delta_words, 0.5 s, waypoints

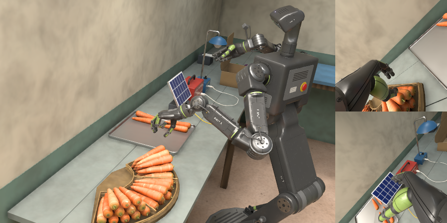R 324 526 1970, -82 49 -30, -21 24 95, 96, tips 15 -12 123, 21 106 124, 4 106 125, -13 107 122, -28 104 102. L 41 753 1467, -28 96 -7, 92 24 -32, 33, tips 14 -23 124, 24 -71 125, 6 -71 125, -10 -41 66, -21 -39 59. Base. Camera 915, 4 41 91, 100 -9 0

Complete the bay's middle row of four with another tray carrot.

R right 0 tipaway 0 L right 40 down 4 away 141 cw 33 tipright 4 close 1t500500500i500501500m500500500r500500499l500500500 B500500500
